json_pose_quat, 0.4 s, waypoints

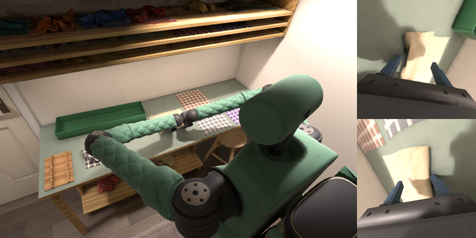R 789 -192 38, 60 -5 -80, -80 7 -60, 72. L 797 -70 43, 60 -5 -80, 80 -8 60, 79. Base. Camera -77 426 1045, 61 -41 -68, -52 -85 4
{"right": {"position": [0.789, -0.192, 0.038], "rotation": [0.214, -0.640, 0.701, -0.232], "gripper": 0.072}, "left": {"position": [0.797, -0.070, 0.043], "rotation": [0.231, 0.701, 0.640, 0.214], "gripper": 0.079}, "base": [0.000, 0.000, 0.000]}

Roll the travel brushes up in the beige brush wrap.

{"right": {"position": [0.781, -0.192, 0.051], "rotation": [0.125, -0.663, 0.725, -0.138], "gripper": 0.095}, "left": {"position": [0.793, -0.070, 0.051], "rotation": [0.140, 0.726, 0.662, 0.128], "gripper": 0.095}}
